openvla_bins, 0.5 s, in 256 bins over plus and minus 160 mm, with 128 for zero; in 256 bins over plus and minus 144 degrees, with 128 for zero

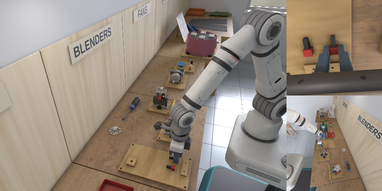R 135 254 837, 0 84 55, 32 -52 79, 15. Camera 695, 0 -84 -55

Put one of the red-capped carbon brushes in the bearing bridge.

126 110 125 128 134 132 0
